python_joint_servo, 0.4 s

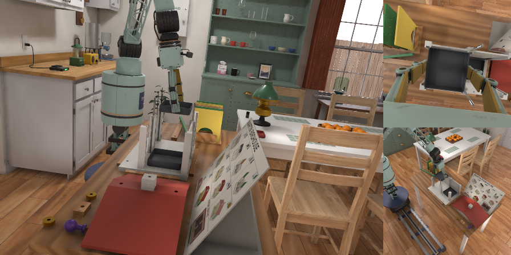R joints 66 45 85 17 45 -76, 470 -801 218, 22 0 -97, -1 -100 0, 127. Torso joints 163. Base. Camera 594 -2062 496, -4 96 -28, 99 8 11
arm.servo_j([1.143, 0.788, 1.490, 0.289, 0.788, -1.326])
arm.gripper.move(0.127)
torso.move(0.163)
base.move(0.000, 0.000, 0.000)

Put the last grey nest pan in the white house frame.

arm.servo_j([1.147, 0.858, 1.521, 0.331, 0.690, -1.381])
arm.gripper.move(0.122)
